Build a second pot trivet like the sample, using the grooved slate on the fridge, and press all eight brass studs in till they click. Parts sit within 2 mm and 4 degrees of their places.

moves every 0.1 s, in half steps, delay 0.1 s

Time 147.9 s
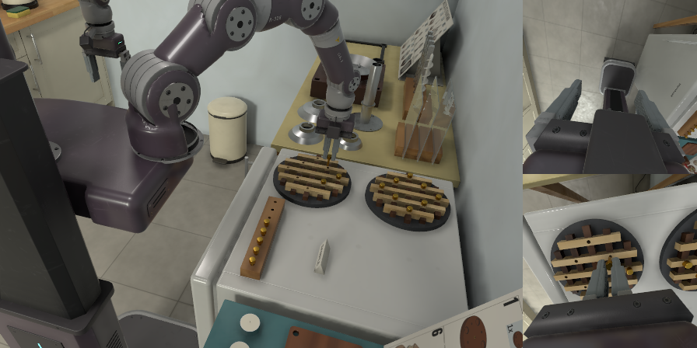C539 R554657473500600500596500474012e518547445 L402619503500600501596500473094e385507464

R498520498
R498520500
R496522498
R496522498
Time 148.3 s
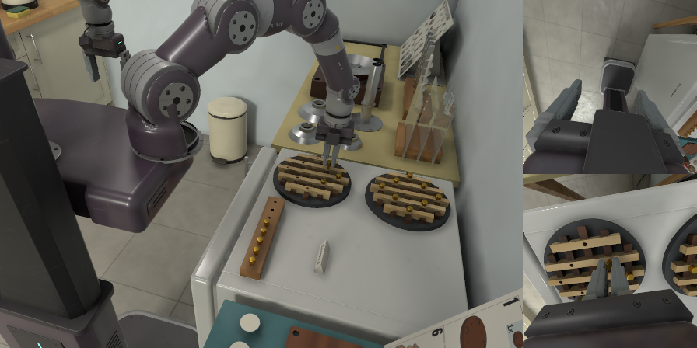C539 R554662473500600500597500474012e519551446 L402619503500600501596500473094e385507464

R498522498
R498520498
R500522498
hold
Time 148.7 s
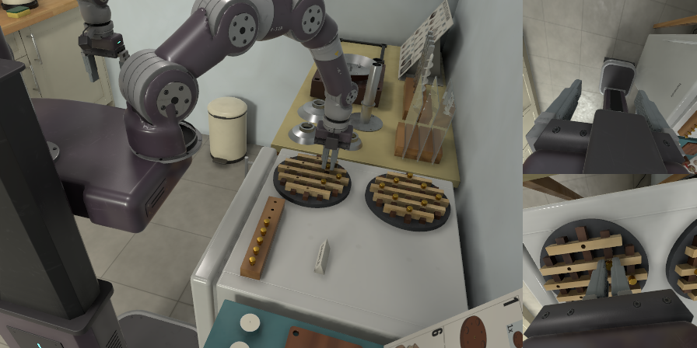C539 R554665473500600500597500474012e519554446 L401619503501600501596500473094e385507464

hold
R500510498
R500498498
R500496498
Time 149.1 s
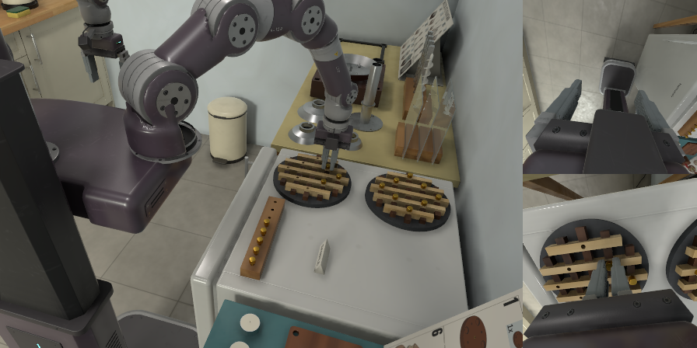C539 R554665473500600500597500474012e519554446 L402619503501600501596500473094e386507464

hold
hold
R500492498
hold
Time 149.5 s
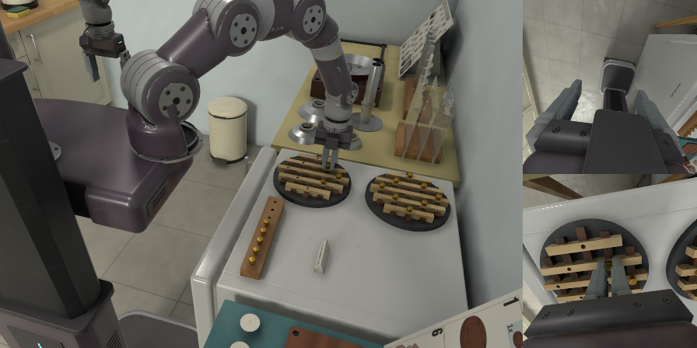C539 R554665473500600500597500474012e519554446 L402619503500600501596500473094e385507464

R500490498
hold
hold
R496496498
hold
